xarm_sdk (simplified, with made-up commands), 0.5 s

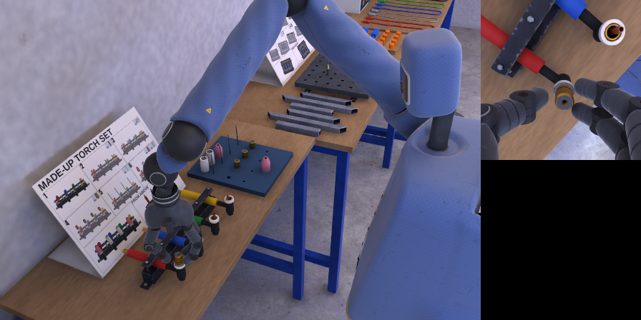R 554 306 88, 0 -1 -100, -78 -62 0, 27, tips 0 -25 177, 15 24 178, -15 24 178. Base. Camera -79 963 998, 45 -68 -58, -86 -52 -5
arm.set_servo_cartesian([554.4, 306.0, 87.7, 179.9, -0.4, -51.5])
arm.set_gripper_position(149)
arm.move_thumb(0.0, -25.3, 176.8)
arm.move_index(15.2, 24.1, 177.8)
arm.move_middle(-15.2, 23.7, 177.8)
base.move(0.0, 0.0, 0.0)

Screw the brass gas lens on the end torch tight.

arm.set_servo_cartesian([550.4, 307.8, 88.1, 180.0, -0.1, 8.9])
arm.set_gripper_position(152)
arm.move_thumb(0.0, -25.3, 176.9)
arm.move_index(15.2, 23.9, 177.7)
arm.move_middle(-15.2, 23.8, 177.7)
